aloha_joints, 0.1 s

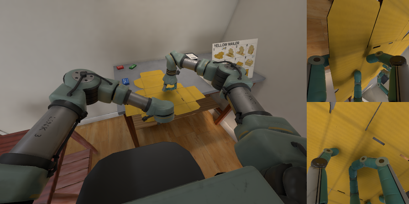R joints 88 31 -93 64 -122 101 -1, 624 -248 18, 3 1 -100, -100 -7 -3, 39, tips 0 -60 149, 6 -9 124, -6 -9 124. L joints 93 -8 -112 104 -158 94 137, 470 -141 3, 59 -13 -80, 63 69 36, 44, tips 0 30 133, 26 -15 133, -26 -15 133. Torso joints 267. Base. Camera 99 -18 503, 67 -15 -73, -22 -97 0
[1.622, -0.142, -1.954, 1.816, -2.761, 1.633, 2.391, 0.31, 0.000, 0.030, 0.133, 0.026, -0.015, 0.133, -0.026, -0.015, 0.133, 1.528, 0.538, -1.618, 1.125, -2.130, 1.763, -0.023, 0.27, 0.000, -0.060, 0.149, 0.006, -0.009, 0.124, -0.006, -0.009, 0.124, 0.267, 0.000, 0.000, 0.000]

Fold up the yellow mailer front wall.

[1.621, -0.143, -1.953, 1.811, -2.759, 1.631, 2.388, 0.31, 0.000, 0.030, 0.132, 0.025, -0.014, 0.133, -0.026, -0.015, 0.132, 1.513, 0.436, -1.671, 0.900, -2.078, 1.833, -0.186, 0.14, 0.000, -0.041, 0.151, -0.008, -0.009, 0.113, 0.008, -0.009, 0.112, 0.267, 0.000, 0.000, 0.000]
